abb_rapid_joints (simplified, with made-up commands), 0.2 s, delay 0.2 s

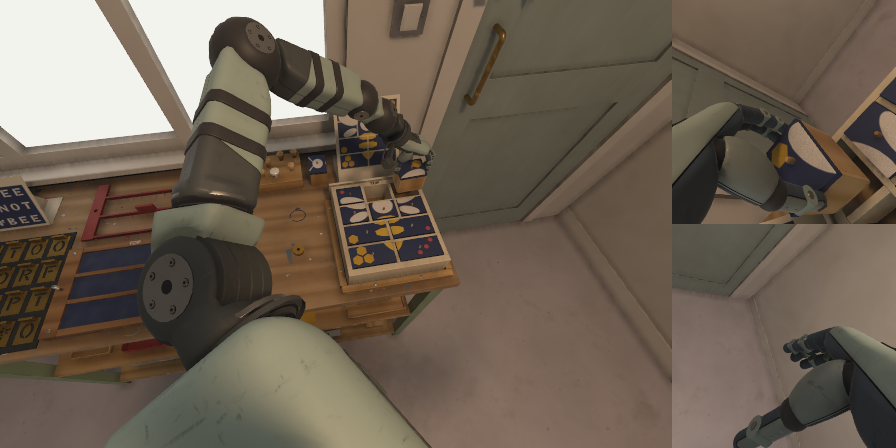R joints 153 -12 -61 124 -57 -9 -17, 429 -356 359, 0 0 -100, 100 0 0, 81, tips 13 -10 103, 18 89 104, 3 90 105, -11 90 102. L joints 118 45 29 88 10 -9 -75, 593 290 161, 8 2 -100, -83 56 -5, 64, tips 13 -2 105, 20 -79 106, 5 -79 105, -8 -36 47. Torso joints 796. Base. Head 47 58. Camera 101 51 714, 36 38 -85, 73 -69 0
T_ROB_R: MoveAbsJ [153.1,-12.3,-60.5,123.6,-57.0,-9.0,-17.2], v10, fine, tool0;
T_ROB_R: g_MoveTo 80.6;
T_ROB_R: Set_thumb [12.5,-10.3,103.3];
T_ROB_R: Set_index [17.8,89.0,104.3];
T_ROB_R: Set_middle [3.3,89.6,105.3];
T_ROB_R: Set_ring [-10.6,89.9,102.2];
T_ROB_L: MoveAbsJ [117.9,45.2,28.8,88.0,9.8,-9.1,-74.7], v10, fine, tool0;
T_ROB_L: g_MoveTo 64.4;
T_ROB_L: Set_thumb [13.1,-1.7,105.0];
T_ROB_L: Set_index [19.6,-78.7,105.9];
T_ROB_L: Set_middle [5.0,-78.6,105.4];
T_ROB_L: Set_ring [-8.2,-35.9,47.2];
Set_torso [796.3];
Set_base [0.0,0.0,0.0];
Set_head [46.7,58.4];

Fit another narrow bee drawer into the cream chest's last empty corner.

T_ROB_R: MoveAbsJ [153.1,-12.3,-60.5,123.5,-57.0,-9.1,-17.2], v10, fine, tool0;
T_ROB_L: MoveAbsJ [116.7,47.7,30.2,89.7,8.7,-6.6,-77.6], v50, fine, tool0;
T_ROB_L: g_MoveTo 49.3;
T_ROB_L: Set_thumb [14.1,-36.7,100.0];
T_ROB_L: Set_index [18.9,-60.7,105.9];
T_ROB_L: Set_middle [4.6,-59.7,103.3];
T_ROB_L: Set_ring [-8.1,-35.1,47.8];
Set_base [0.0,0.1,0.0];
Set_head [46.7,58.3];
